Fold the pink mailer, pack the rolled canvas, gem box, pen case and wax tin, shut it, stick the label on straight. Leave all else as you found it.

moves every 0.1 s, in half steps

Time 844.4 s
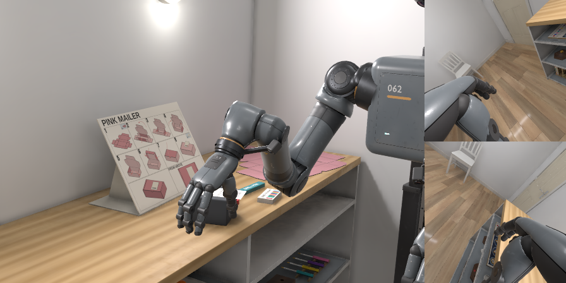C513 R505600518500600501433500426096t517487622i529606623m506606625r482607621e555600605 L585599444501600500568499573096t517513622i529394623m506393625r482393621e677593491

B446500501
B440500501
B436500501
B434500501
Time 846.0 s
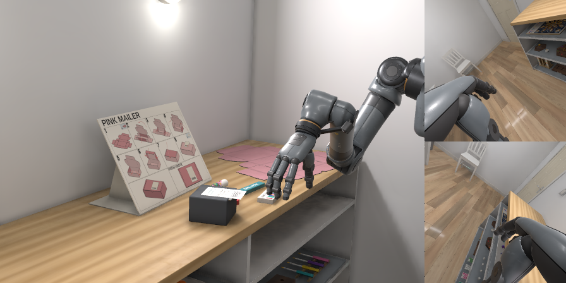C513 R554600571500600500433500426096t517487622i529606623m506606625r482607621e604600658 L634599496500600500568500573096t517513622i529394623m506393625r482393621e724593543

R501498504 L499496504 B500500470
B500500463
L497500504 B500500457
R498502502 B500500451
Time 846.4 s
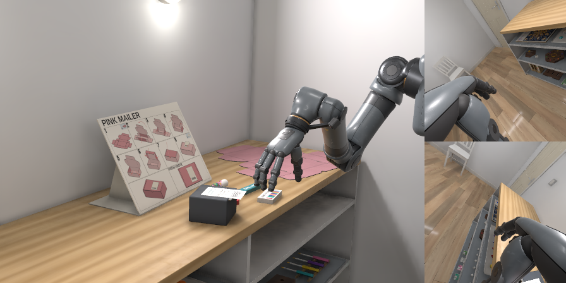C513 R547600588500600500425500434096t517487622i529606623m506606625r482607621e606600668 L618598505500600500576500565096t517513622i529394623m506393625r482393621e713593541

R498500502500502500500 B500500445
B500500439
L500498502 B500500434
R502500502 B500500430
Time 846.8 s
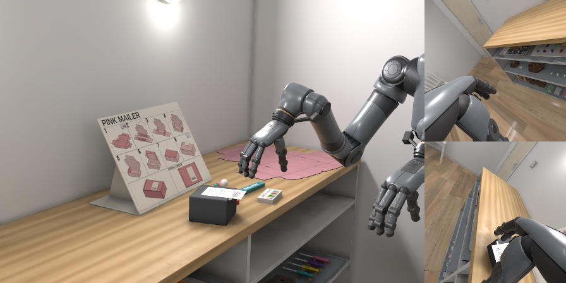C513 R539600616500600501414500450096t517487622i529606623m506606625r482607621e611600683 L594598521500600500586500550096t517513622i529394623m506393625r482393621e694593539

B500500426
B500500422
B500500419
L500498502 B500500417
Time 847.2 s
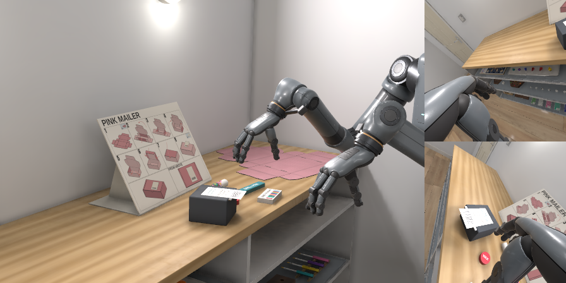C513 R536600647500600501405500468096t517487622i529606623m506606625r482607621e623600701 L571598543500600500595500532096t517513622i529394623m506393625r482393621e670593542

B500500416
B500500415
B500500416
B500500417
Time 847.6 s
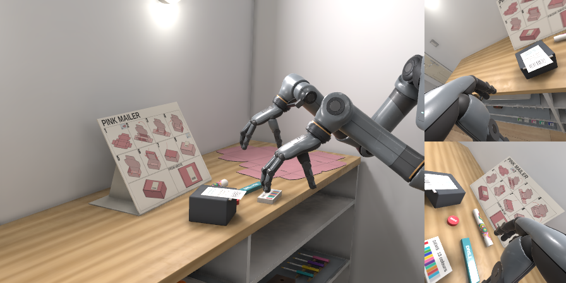C513 R544600692500600500400500496096t517487622i529606623m506606625r482607621e640600718 L548598583500600500600500504096t517513622i529394623m506393625r482393621e645593552

B500500418
B500500420
B500500424
B500500428
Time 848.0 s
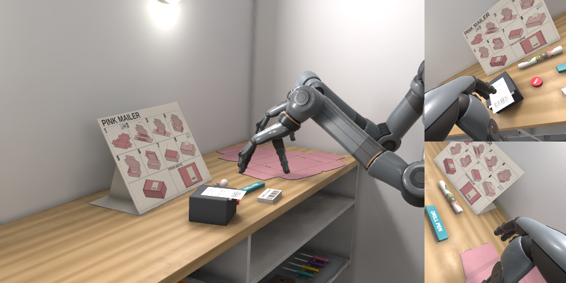C513 R560600727500600500402500520096t517487622i529606623m506606625r482607621e659600729 L538598620500600500598500480096t517513622i529394623m506393625r482393621e625593566

B500500433
L500500498 B500500437
B500500443
L500500498 B500500449
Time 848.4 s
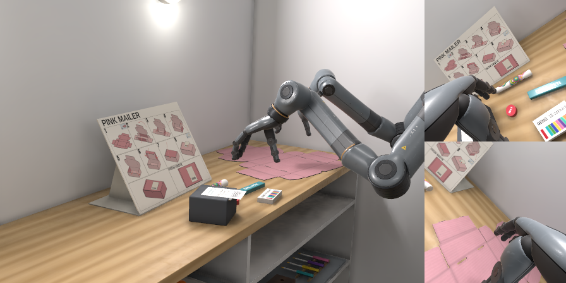C513 R579600751500600500408500538096t517487622i529606623m506606625r482607621e676600734 L536598650500600500592500462096t517513622i529394623m506393625r482393621e611593581

B500500456
L500500498 B500500462
R498498498 B500500469
L500500498 B500500476
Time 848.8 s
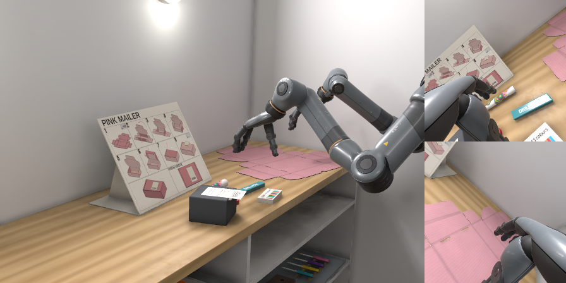C513 R592600764500600500413500549096t517487622i529606623m506606625r482607621e687600736 L538598669500600500587500451096t517513622i529394623m506393625r482393621e604593592

R498500498 B500500484
R498500498 L499500496 B500500492
R498500498
hold
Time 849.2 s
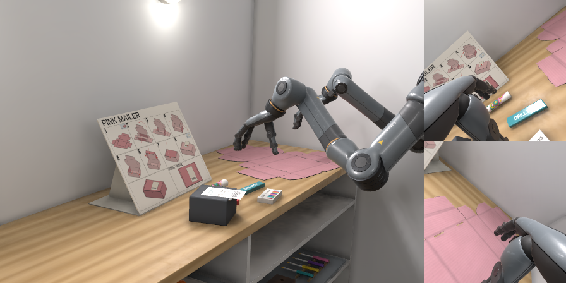C513 R596600767500600500414500552096t517487622i529606623m506606625r482607621e690600736 L539598674500600500585500448096t517513622i529394623m506393625r482393621e603593594

hold
hold
hold
hold
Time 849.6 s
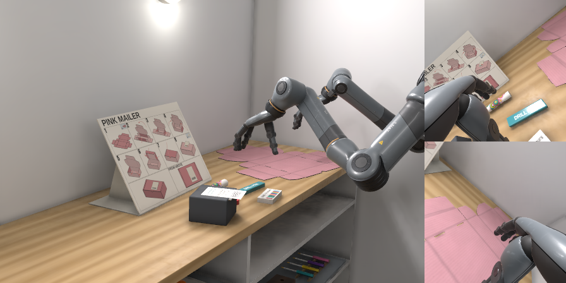C513 R596600767500600500414500552096t517487622i529606623m506606625r482607621e690600736 L539598673500600500586500448096t517513622i529394623m506393625r482393621e603593594

hold
hold
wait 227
R524504545501506494500t500505501i500497501r500499500 L501504551501508496500t500499500i500501500m500501500r500501500
R549506590500510488500t500513502i499489502m500494500r501493500 L502508604501518494500t500494502i499506501m500507500r501507500
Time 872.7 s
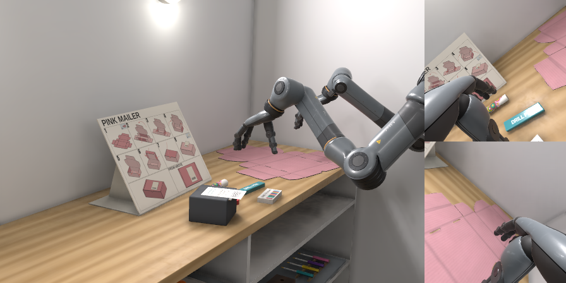C513 R599600773503600501416502554096t517490622i529604624m506606625r482606621e690599737 L539599680502600500583498445096t517512622i529395624m506394625r482394621e602592597

R559510612500512488500t500511501i498484501m500489499r501488500 L503508631501522494500t500489502i499511501m500512500r501512500
R559510614500514488500m500489500r501489500 L503508631501522494500t500486501i499514501m500512500r501512500
R560508608501514486500t500505500i500497500m500489500r501490500 L504508625503522492500t500492501i500502500m500501500r501506500
R553506599502512486500t499504500i500499500m500495500r500496500 L503508620503522492500t500492501i500504501m500501500r500505500
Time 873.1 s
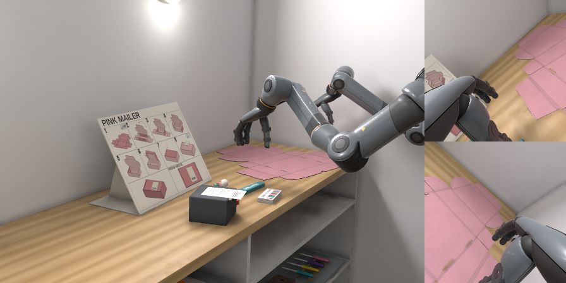C513 R611602795512599500422510561076t517500623i528590625m506595625r483594621e694595745 L540601705507600500574495433077t517499624i528407625m506405625r483406621e595586616

R541524589502510488500t499502500m500501500r500496500 L501508620503522494500t500501500i500502500m500502500r500502500
R525548578501508492500t500506501i500496500m500501500 L500512622503520494500t500499499m500505500r500504500
R504576558t500501500i500499500m500498500r500499500 L496528611503518494500i500502499m500505500r500502500
R485594536t500505500i500499500m500497500 L494546592503514496500t500498499i500501500m500504500e499448571
